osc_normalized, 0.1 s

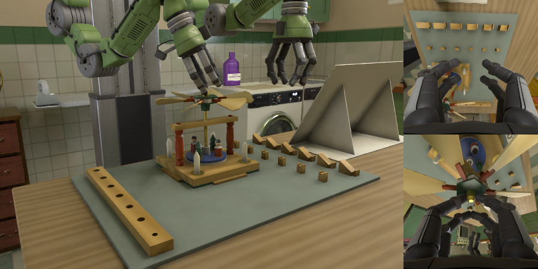R 453 10 222, 27 35 -90, -77 64 2, 10, tips 19 -12 145, 18 14 145, -18 5 142, -18 -5 142. L 543 183 234, 0 -4 -100, 100 0 0, 40, tips 18 28 146, 18 -28 147, -18 -28 146, -18 28 147. Base. Camera 1112 -437 309, -82 52 -25, 54 84 -1

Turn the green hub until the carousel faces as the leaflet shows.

[-0.005, 0.003, 0.000, 0.002, 0.004, 0.093, 1.00, 0.000, 0.000, 0.000, 0.000, 0.000, 0.000, 0.000, 0.000, 0.000, 0.000, 0.000, 0.000, 0.000, 0.000, 0.000, 0.000, 0.000, 0.000, 0.36, 0.000, 0.000, 0.000, 0.000, 0.000, 0.000, 0.000, 0.000, 0.000, 0.000, 0.000, 0.000, 0.000, 0.000, 0.000]
